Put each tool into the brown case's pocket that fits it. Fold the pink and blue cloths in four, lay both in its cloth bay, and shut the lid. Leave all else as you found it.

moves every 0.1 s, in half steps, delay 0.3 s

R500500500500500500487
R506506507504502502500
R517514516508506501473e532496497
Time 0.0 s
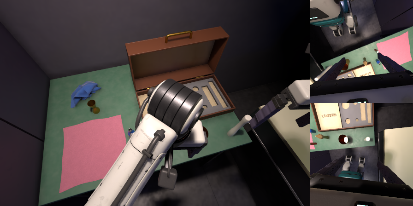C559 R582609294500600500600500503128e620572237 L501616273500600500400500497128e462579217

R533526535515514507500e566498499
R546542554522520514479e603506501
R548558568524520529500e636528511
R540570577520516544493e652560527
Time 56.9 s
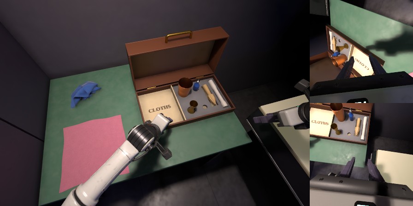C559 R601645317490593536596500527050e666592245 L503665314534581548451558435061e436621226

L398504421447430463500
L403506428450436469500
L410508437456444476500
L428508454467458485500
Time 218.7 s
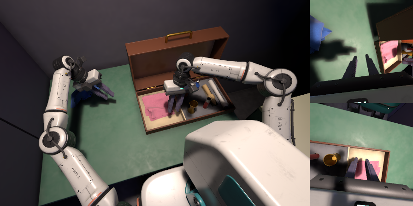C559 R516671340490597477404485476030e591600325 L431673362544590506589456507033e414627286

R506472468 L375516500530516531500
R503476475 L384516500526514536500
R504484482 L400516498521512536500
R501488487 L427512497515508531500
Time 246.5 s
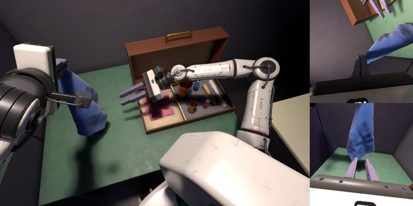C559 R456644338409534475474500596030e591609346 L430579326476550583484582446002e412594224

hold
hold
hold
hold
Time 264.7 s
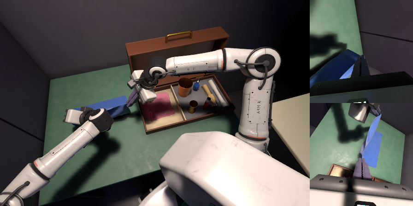C559 R463659338450587499458477588002e569584331 L398658320424557530437423486002e407613240

R521560428496514500500 L520562428467518496500
R520556428496514498500 L520560428469516497500
R518552431496512498500e445464413 L520554432471514496500
R517548438496512500500e445472409 L517548438472514494500
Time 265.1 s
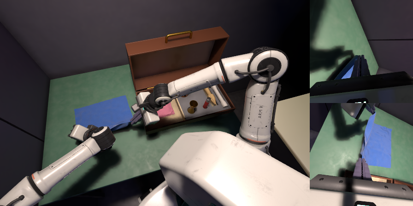C559 R467674323451587502467480592002e566577323 L403673305428565525436424515002e404612233

R515540452497512501500e453484424 L513540451477512492500
R511532466498510499500e462492443 L512532464484508493500
R507520479e475498467 L508522477489504495500
R503512488498502499500 L502512490
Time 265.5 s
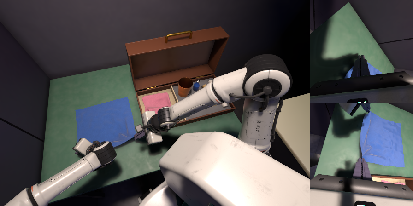C559 R471685309451587504477482596002e555569304 L407684291433572518437432538002e401615227

L502506496496500498500
hold
R500500500 L500500500
hold
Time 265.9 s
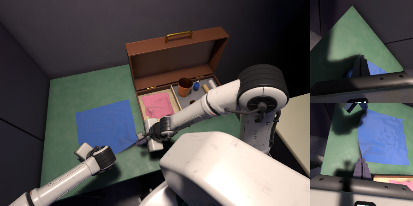C559 R472688305452587506480483596002e549568295 L408688286436575515436437544002e400617225

hold
R500498500500502500528 L500498500500500500524
R500496500 L500496500500500500528
R501498498500500500500
hold
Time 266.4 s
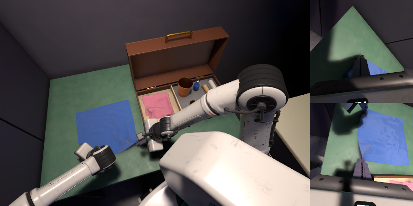C559 R472689305452587505480483597002e548569295 L408688286436576514436437544002e400617225

R500500500
R500498500
R500488500 L503496503
R499476502500498500500 L506490505
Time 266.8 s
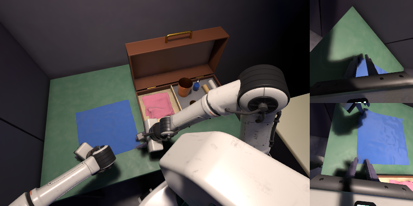C559 R472688304452587506481483597030e549568295 L408688286436576514436437544030e400617225

R496462509503490497500e533494510 L511478509502496496500
R494454519507478490503e536496523 L511468514503492493500e512472508
R488458527514456484500 L508456521504482486500e516466509
R484470535522434481500 L506446525505472480500
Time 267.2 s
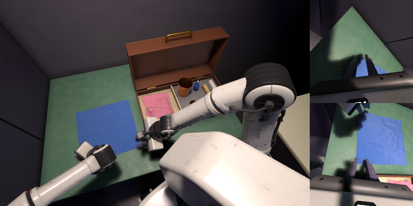C559 R473685305452588505479483596030e551568295 L409686287436576514435438544030e401616225

R483490532529416480500e497540593 L500444529511458472500
R484502526532406482500e489556602 L494444528517446468503
R483508523534404487500e484556585 L487456525523434469500
R485508519533404491500e482548560 L485470519526426472500
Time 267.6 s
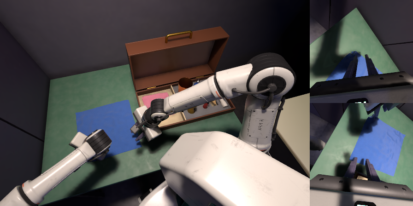C559 R470677310460592501449477583033e557570306 L411678291442581509425443533030e403610227

R488508517529402494500e485544548 L487484514527420479500
R488506521527400495500e488544545 L492494512527418484500
R490504526524398496500e491546544 L493502510527418488500
R492502527523398497500 L491504511525416489500
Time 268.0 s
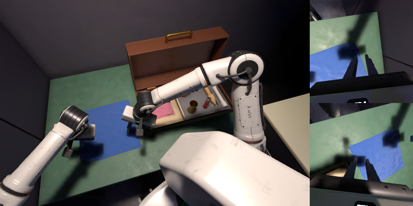C559 R466678315472596499405472512033e554581324 L408667297463593499410464476033e404609228

R493502530522398499500 L487510514523414488500
R493502530522398499500 L484516521521414492500
R491504529521398498500 L478526529519416493500e503508521
R493502530521400498500 L473534536516420494500e505508527
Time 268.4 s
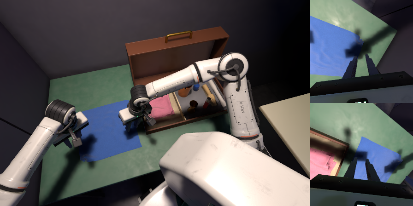C559 R464679321477597497424479438033e552591334 L406668299474597497441482422033e404610229

R494502528518406499500 L470538537512428497500
R494502524515418500500 L473538536510438498500
R494502517511440500500 L478530529509454500500
R497500512506462501500 L485520519506470501500
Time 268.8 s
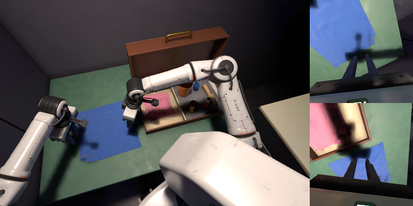C559 R463679328481598496488493401033e550601340 L401674306482598496497495400033e405612233

R500500504503480499500 L491508509504486502500
L497502503502496501500
R498500499500498500500 L499500502
hold
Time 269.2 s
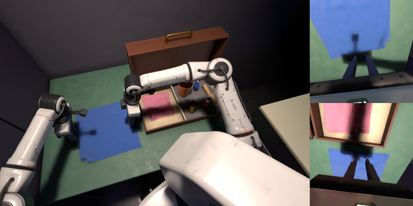C559 R462680331483598495528500404033e548606343 L397680311484599495528500404033e406615239

R500500500
hold
R500502500 L500502500
R501512503 L504512502
R499524506e497502501 L507524503
R500534509e497508503 L508534506
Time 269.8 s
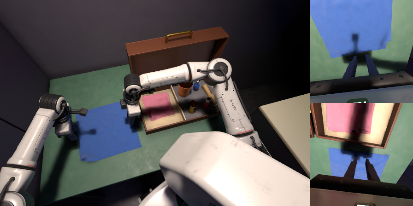C559 R462680331483598495529500404033e548606343 L397680312484599495529500404033e406615240

R500540509 L508540506
R500538504 L507536503
R499526502 L504528502
R500516500 L500518500
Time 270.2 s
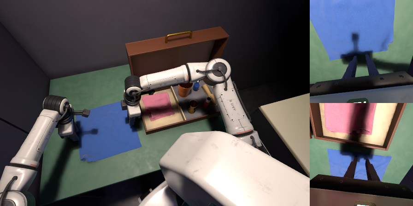C559 R462684332483598495529500404033e547607343 L398684312484599495529500404033e406617240

R500512500 L498512499
L500506500
R500502500
hold
